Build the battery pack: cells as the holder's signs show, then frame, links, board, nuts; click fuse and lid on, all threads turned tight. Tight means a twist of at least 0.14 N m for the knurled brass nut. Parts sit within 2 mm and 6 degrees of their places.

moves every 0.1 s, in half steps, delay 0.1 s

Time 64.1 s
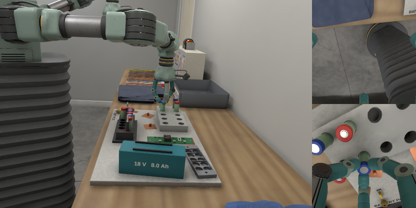C518 R511575492500600500422500438015t500485646i513508646m486508645e486503427 L446515554500600500547500412142t500582647i571459647m429459647e395470600

R496458502m519490489
R494430496i481490489
R488410490t500515492i481489488
R471408472i480489487m520489487
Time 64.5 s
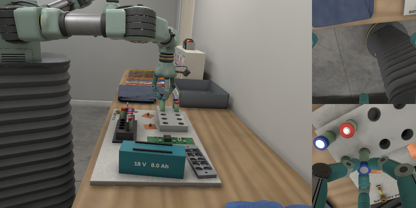C518 R511570492500600500422500438015t500485645i513508646m486508645e486500427 L446515554500600500547500412142t500582647i571459647m429459647e395470600

R448418450
R429438428
R416454417
R412464412
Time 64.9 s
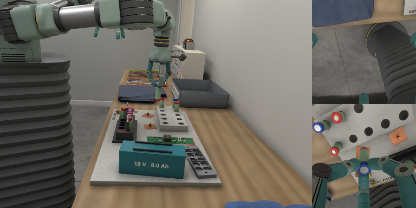C518 R504555484500600500422500438015t500485645i513508646m486508645e483491416 L446515554500600500547500412142t500582647i571459647m429459647e395470600

R411468410
R412470412
R410472413
R416486421
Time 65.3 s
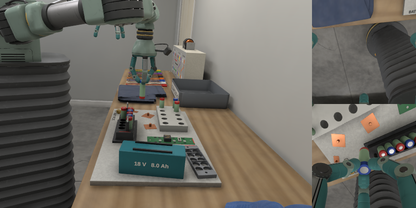C518 R488549468500600500422500438015t500485645i513508646m486508645e477490398 L446515554500600500547500412142t500582647i571459647m429459647e395470600

R430508432
R449540452
R471570474
R487584491
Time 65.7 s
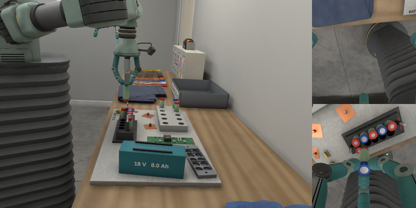C518 R475550455500600500422500438015t500485645i513508646m486508645e469492385 L446514554500600500547500412142t500582647i571459647m429459647e395470600

R496578500
R498554501
R496526500
hold
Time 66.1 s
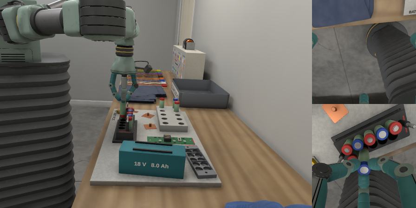C518 R474565454499600500422499438015t500485645i513508646m486508645e470499384 L446515554500600500547500412142t500582647i571459647m429459647e395470600

hold
R498496501
hold
R501498502
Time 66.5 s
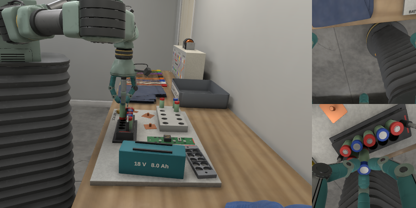C518 R473566454500600500422500438015t500485645i513508646m486508645e470500384 L446514554500600500547500412142t500582647i571459647m429459647e395470600

R501500502
R501502502e504496509
R499506503e504496504
R499508503
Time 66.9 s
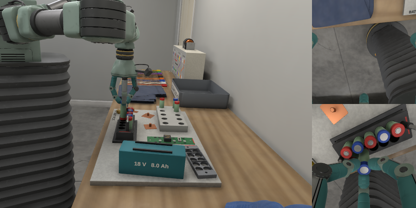C518 R474566454499600500422500438015t500485645i513508646m486508645e470500384 L446515554500600500547500412142t500582647i571459647m429459647e395470600

R498510501
R498510501
R498510501
R496510502t500516492i479489487m521490488
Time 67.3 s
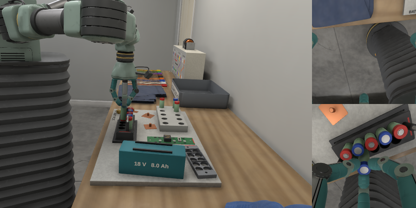C518 R474569454499600500422500438015t500485645i513508646m486508645e470500384 L446515554500600500547500412142t500582647i571459647m429459647e395470600

R496508500t500509496i488493494m512494494
R496504500t500501500i499499500m501499500
Rt500499500i501501500m499500500
Rt500498500i502501500m498501500
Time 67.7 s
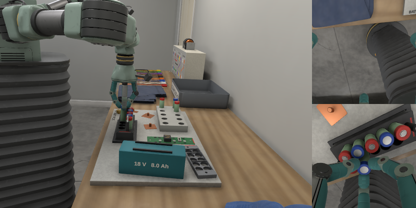C518 R474571454499600500422500438017t500484646i514508646m485508646e470501385 L446515554500600500547500412142t500582647i571459647m429459647e395470600

Rt500498499i501501499
hold
Rt500498500i502501500m499501500
Rt500498501
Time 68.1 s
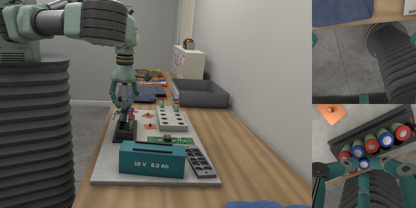C518 R474571454500600500422500438022t500481646i517509646m483509646e470501384 L446515554500600500547500412142t500582647i571459647m429459647e395470600

Rt500498501i502501501m498501501
Rt500498501
hold
Ri501501500m499501500
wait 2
R505480511t500498500i502501500m499501500
R514464524
R534458550
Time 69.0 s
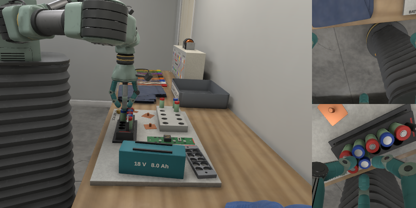C518 R475569455500600500422500438028t500478647i519511647m481511647e470501385 L446515554500600500547500412142t500582647i571459647m429459647e395470600

R550470573
R563484591
R567496599
R568502600
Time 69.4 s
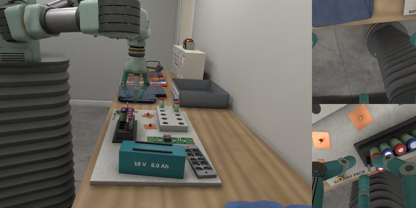C518 R485565468499600500422499438030t500477647i520512647m481511647e477498396 L446515554500600500547500412142t500582647i571459647m429459647e395470600

R567502599
R569500598
R569500598
R569504598
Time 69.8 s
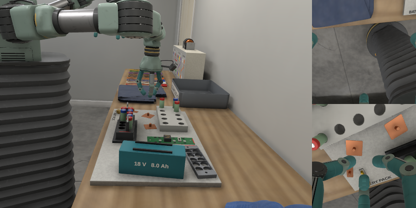C518 R498565486499600500422499438030t500477647i520512647m481511647e484497415 L446515554500600500547500412142t500582647i571459647m429459647e395470600

R563510591
R549518572
R533522548
R516518523
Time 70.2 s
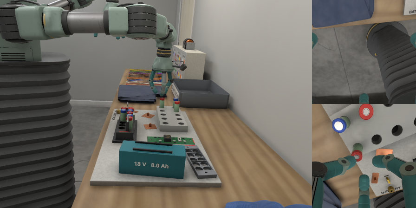C518 R509568502499600500422499438030t500477647i520512647m481511647e486499434 L446515554500600500547500412142t500582647i571459647m429459647e395470600

R504508507501502497500
hold
R497496499
hold
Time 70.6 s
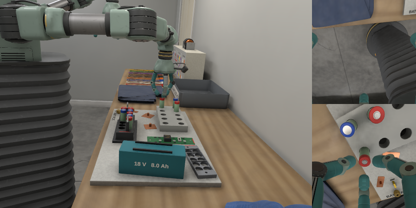C518 R511570504500600500421500438030t500477647i520512647m481511647e486501438 L446514554500600500547500412142t500582647i571459647m429459647e395470600

R498498501
R497506499
R497516499
R496522497
R496522497
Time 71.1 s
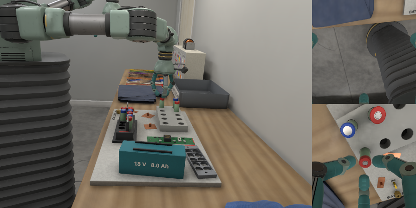C518 R511571504500600500421500438030t500477647i520512647m481511647e486501438 L446515554500600500547500412142t500582647i571459647m429459647e395470600

R497516499
R497510499
hold
R497500499
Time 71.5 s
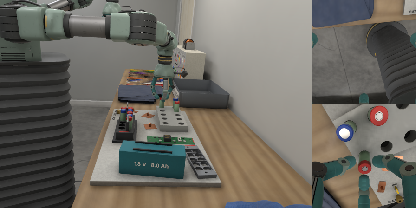C518 R511575504500600500421500438030t500477647i520512647m481511647e486504438 L446515554500600500547500412142t500582647i571459647m429459647e395470600

hold
Rt500505500i496498500m504497500
hold
Rt500505500i496498500m504497500
Rt500502500m501499500
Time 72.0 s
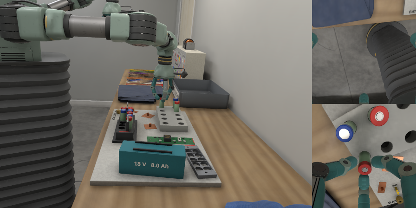C518 R511576504500600500421500438024t500481647i518510647m483510647e486504438 L446515554500600500547500412142t500582647i571459647m429459647e395470600

Rt500507497i491495496m509495496
Rt500514493i483490490m518490490
Rt500515492i481489488m520489488
Ri482490489
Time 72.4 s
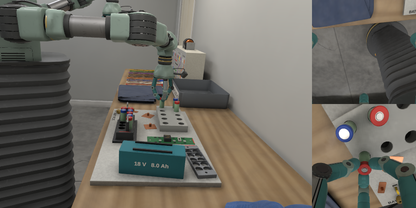C518 R511576504500600500421500438016t500485646i515508646m486507646e486504438 L446515554500600500547500412142t500582647i571459647m429459647e395470600

hold
Rt500514493i481489489m519489488
Ri480489488m520489487
hold
R497482499
R497456499
R496426496
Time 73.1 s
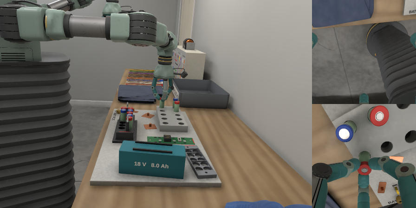C518 R511575504500600500421500438015t500485645i514508645m486507646e486504438 L446515554500600500547500412142t500582647i571459647m429459647e395470600

R489408487
R474410466
R455422437
R440440411
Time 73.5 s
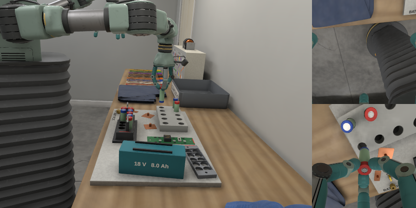C518 R509561501500600500421500438015t500485645i514508645m486507646e486495435 L446515554500600500547500412142t500582647i571459647m429459647e395470600

R433456397
R431468392
R429472392
R427472393
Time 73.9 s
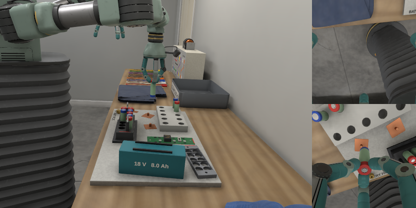C518 R498552484501600500421501438015t500485645i514508645m486507646e483490415 L446514554500600500547500412142t500582647i571459647m429459647e395470600

R428470395
R427472393
R429476392
R434492403
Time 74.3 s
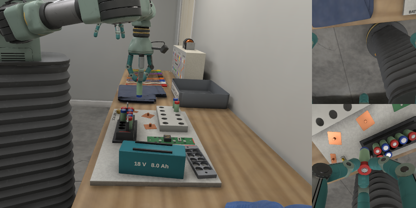C518 R485547465501600500421501438015t500485645i514508645m486507646e475489395 L446515554500600500547500412142t500582647i571459647m429459647e395470600

R445514420
R462546445
R480576472e486532476
R491588491
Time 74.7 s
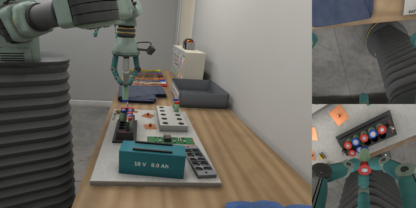C518 R475550449501600501421501438015t500485645i514508645m486507646e465493379 L446514554500600500547500412142t500582647i571459647m429459647e395470600

R496582500
R496556502
R496528500
hold
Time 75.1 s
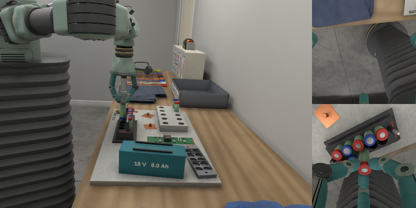C518 R474565448500600500421500438015t500485645i514508645m486507646e465499378 L446515554500600500547500412142t500582647i571459647m429459647e395470600

hold
hold
hold
hold
R498498505
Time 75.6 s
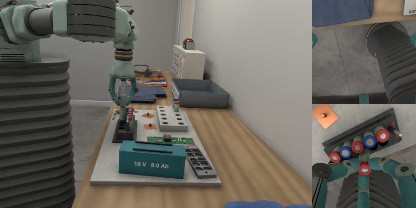C518 R474566448500600500421500438015t500485645i514508645m486507646e465499378 L446515554500600500547500412142t500582647i571459647m429459647e395470600

R498502505
R497506504i481490489m520490488
R498510501
R498510501
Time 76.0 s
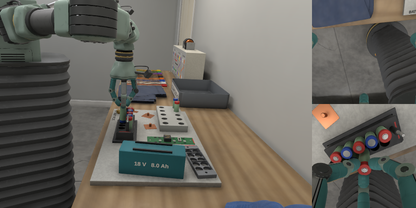C518 R474567448500600500421500438015t500485645i514508645m486507646e466500379 L446515554500600500547500412142t500582647i571459647m429459647e395470600

R498510501
R496510502
R496510500
R496510500t500509496i487493494m513493493
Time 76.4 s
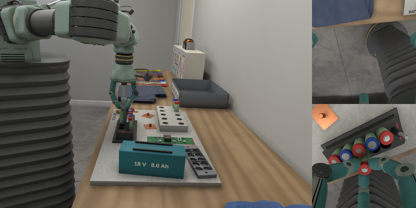C518 R474570448500600500421500438015t500485645i514508645m487507646e466501379 L446515554500600500547500412142t500582647i571459647m429459647e395470600

Rt500502499i497498499m503498499
Rt500499500i501500500m499500500
Rt500498500i502501500m498501500
Rt500498499i502501499m498501499
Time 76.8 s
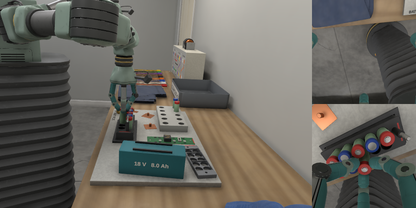C518 R474571448500600500421500438019t500483646i516509646m485508646e466501379 L446515554500600500547500412142t500582647i571459647m429459647e395470600

hold
Rt500498500i501501500m498502500
Rt500497501
Ri501501501m498502501
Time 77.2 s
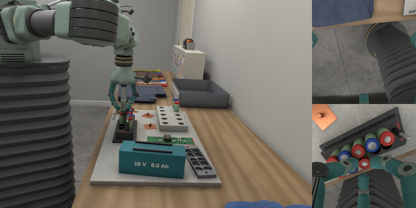C518 R474571448500600500421500438023t500481645i517510646m483509646e466501379 L446515554500600500547500412142t500582647i571459647m429459647e395470600

Rt500498501
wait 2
R510488515500506500500
R525478532500514500500t500498500i502501500m498501500
R548476556500526500500
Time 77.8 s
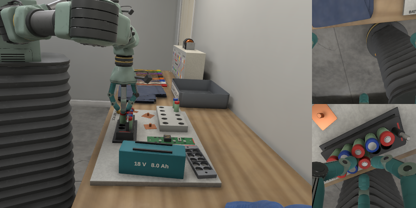C518 R475571449500600500421500439026t500479646i518510646m482511646e467501380 L446515554500600500547500412142t500582647i571459647m429459647e395470600

R564482575500534500500
R575490588500538500500e554490591
R579492592500538500500e552492599
R581494591499540498500e546494602
